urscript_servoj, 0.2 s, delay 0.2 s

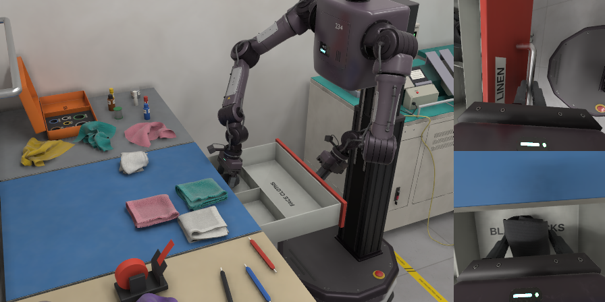R joints 49 31 -92 78 -43 -37 121, 476 -129 674, 26 0 -97, 0 -100 0, 81. L joints 19 19 -131 95 75 -59 -34, 151 8 682, 53 -18 -83, -84 1 -54, 12. Torso joints 761. Base. Camera 1115 1326 1744, -35 -79 -50, -91 41 -1
servoj([0.8589, 0.5361, -1.6051, 1.3530, -0.7460, -0.6429, 2.1146]) # right
rq_move(68) # right
servoj([0.3243, 0.3375, -2.2934, 1.6548, 1.3075, -1.0214, -0.6006]) # left
rq_move(228) # left
set_torso([0.761])
set_base([0.000, 0.000, 0.0000])

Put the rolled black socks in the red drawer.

servoj([0.8589, 0.5373, -1.6042, 1.3542, -0.7482, -0.6421, 2.1153]) # right
rq_move(14) # right
servoj([0.3176, 0.3393, -2.3013, 1.6594, 1.3113, -1.0242, -0.6035]) # left
rq_move(255) # left
set_base([0.000, 0.000, -0.0002])
